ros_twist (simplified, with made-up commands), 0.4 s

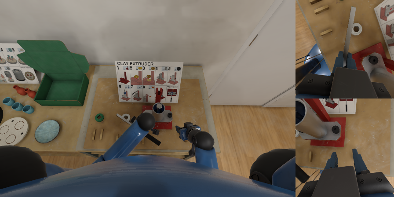R 331 -183 181, 50 14 -85, 22 -97 -2, 43. L 341 77 164, 20 31 -93, 83 -56 -1, 12. Base. Camera 95 1 940, 48 0 -88, 1 -100 0

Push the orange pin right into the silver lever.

right_twist: {linear: {x: -0.053, y: -0.108, z: -0.184}, angular: {x: -0.02, y: 0.04, z: -0.97}}
right_gripper: {position: 0.043}
left_twist: {linear: {x: 0.038, y: -0.018, z: 0.124}, angular: {x: -0.01, y: -0.20, z: -0.68}}
left_gripper: {position: 0.000}
cmd_vel: {linear: {x: 0.000, y: 0.000}, angular: {z: 0.000}}
